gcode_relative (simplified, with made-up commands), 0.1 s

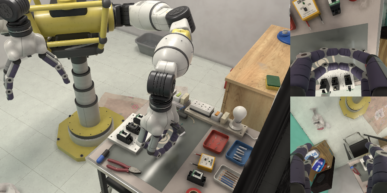R 643 -130 262, 0 0 -100, -30 95 0, 202, tips 29 -117 235, 29 116 235, -29 116 235, -29 -116 235. L 917 346 54, 1 0 -100, 55 -84 0, 0, tips 29 11 210, 29 -12 210, -29 -13 210, -29 13 210. Camera 1656 153 956, -76 14 -63, 18 98 -1

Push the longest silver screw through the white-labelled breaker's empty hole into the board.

T2 G91 G1 X-4.9 Y-5.4 Z10.7 A1.9 B-2.7 C0.1 S0.0
